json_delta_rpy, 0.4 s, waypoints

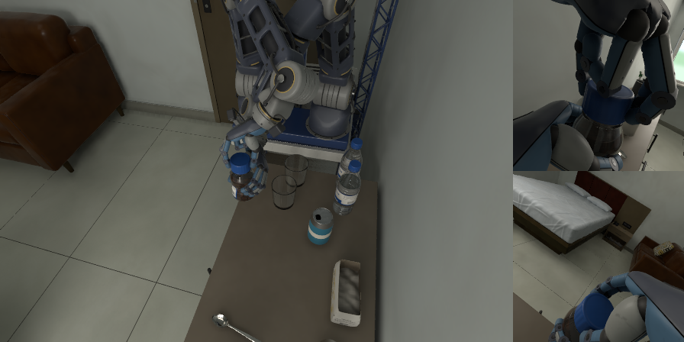R 646 -38 319, 34 1 -94, 0 -100 -2, 39, tips 4 15 103, 21 65 105, 7 69 106, -9 36 46. L 656 -46 253, 79 -43 -43, -49 -87 -2, 36, tips 12 -15 104, 18 -62 105, 3 -65 105, -10 -71 102. Camera 1054 145 804, -62 -22 -76, -27 96 -6

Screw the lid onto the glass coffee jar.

{"right": {"position": {"x": -0.6, "y": -0.8, "z": -0.7}, "rotation": {"roll": 0.1, "pitch": 0.4, "yaw": -19.9}, "grip": 0.29, "thumb": {"thumb_x": 17.8, "thumb_y": 37.7, "thumb_z": -14.3}, "index": {"index_x": -2.6, "index_y": -19.1, "index_z": -4.9}, "middle": {"middle_x": -2.8, "middle_y": -21.9, "middle_z": -7.0}, "ring": {"ring_x": 0.5, "ring_y": -0.5, "ring_z": 0.4}}, "left": {"position": {"x": 0.3, "y": 1.1, "z": 0.5}, "rotation": {"roll": -0.2, "pitch": 0.0, "yaw": 7.1}, "grip": 0.24, "thumb": {"thumb_x": 5.8, "thumb_y": -35.1, "thumb_z": -11.9}, "index": {"index_x": 0.1, "index_y": 18.2, "index_z": -4.3}, "middle": {"middle_x": -0.1, "middle_y": 12.0, "middle_z": -3.0}, "ring": {"ring_x": -0.5, "ring_y": 7.1, "ring_z": -0.4}}}
